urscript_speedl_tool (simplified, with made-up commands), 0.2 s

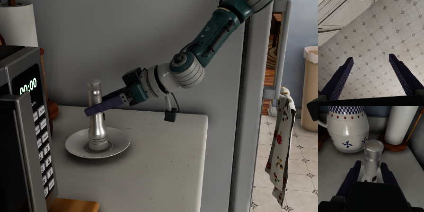R -141 343 783, -86 45 24, 27 0 96, 44. L 255 338 367, 0 100 0, 62 0 79, 80. Camera 452, 0 40 92, 100 0 0

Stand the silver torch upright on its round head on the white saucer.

right: speedl(in_tool([0.000, 0.000, 0.000, 0.00, 0.00, 0.00]), a=5)
right: rq_move(106)
left: speedl(in_tool([0.000, 0.000, 0.000, 0.00, 0.00, 0.00]), a=5)
left: rq_move(0)
